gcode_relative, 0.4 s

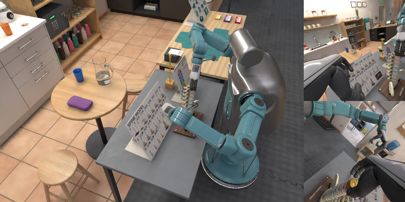R 377 49 1074, -1 -1 -100, 28 96 -1, 36, tips 7 18 125, 24 68 125, 6 68 125. L 491 311 1118, -21 -43 -88, -82 57 -8, 25, tips 16 -18 107, 16 -75 108, 6 -43 74. Base. Camera 480 1080 1988, 10 -70 -71, -99 -11 -4

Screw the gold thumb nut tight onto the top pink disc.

T1 G91 G1 X12.1 Y-14.8 Z-0.5 A0.0 B0.0 C0.0 S29.6
T1 M100 (thumb) 0.0 0.6 -0.8
T2 G91 G1 X0.0 Y0.0 Z0.0 A0.0 B0.0 C0.0 S25.9
